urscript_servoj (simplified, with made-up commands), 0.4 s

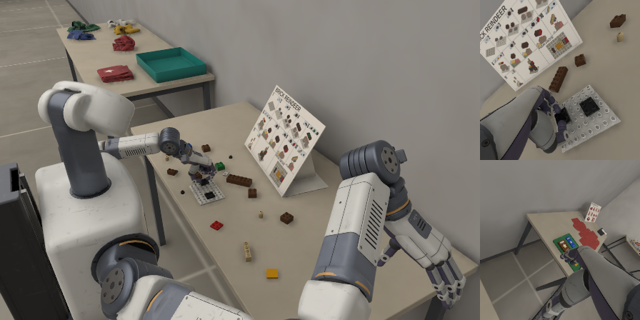R joints 134 65 -109 103 -106 111 -90, 498 -438 329, 0 0 -100, 42 -91 0, 96, tips 15 -12 123, 21 106 124, 4 106 125, -13 107 122, -28 104 102. L joints -19 68 15 122 56 -63 25, 450 405 32, 0 0 -100, -100 5 0, 9, tips 18 -29 107, 18 -61 108, 7 -45 64, -10 -43 57, -21 -42 52. Torso joints 596. Base. Camera 25 -700 853, 39 75 -53, 88 -48 -2
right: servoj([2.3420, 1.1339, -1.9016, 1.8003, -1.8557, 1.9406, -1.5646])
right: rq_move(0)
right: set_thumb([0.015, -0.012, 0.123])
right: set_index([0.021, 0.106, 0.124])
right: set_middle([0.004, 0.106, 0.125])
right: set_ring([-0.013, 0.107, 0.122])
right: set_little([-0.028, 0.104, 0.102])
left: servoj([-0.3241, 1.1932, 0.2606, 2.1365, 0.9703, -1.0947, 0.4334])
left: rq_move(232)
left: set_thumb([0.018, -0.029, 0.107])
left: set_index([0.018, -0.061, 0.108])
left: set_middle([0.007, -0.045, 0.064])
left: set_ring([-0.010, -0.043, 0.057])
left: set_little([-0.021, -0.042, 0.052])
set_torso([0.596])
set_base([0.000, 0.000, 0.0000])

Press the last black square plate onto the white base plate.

left: servoj([-0.3359, 1.1747, 0.2459, 2.1175, 0.9476, -1.0706, 0.4140])
left: rq_move(255)
left: set_thumb([0.018, -0.031, 0.105])
left: set_index([0.019, -0.056, 0.105])
set_base([0.000, 0.000, 0.0001])
